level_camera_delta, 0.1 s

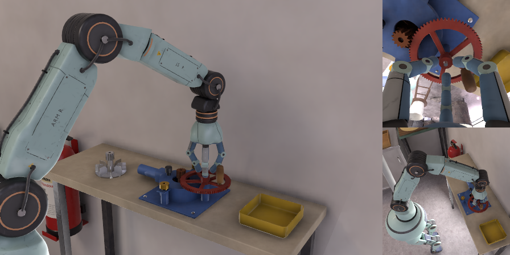R 43 505 1104, 0 100 0, 83 0 -56, 28, tips 0 -23 146, 19 11 145, -18 11 145. Base. Camera 606, 0 32 95, 100 0 0

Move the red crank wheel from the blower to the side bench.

R500514500500500500507t500498501i503502502m497502502 B500500500
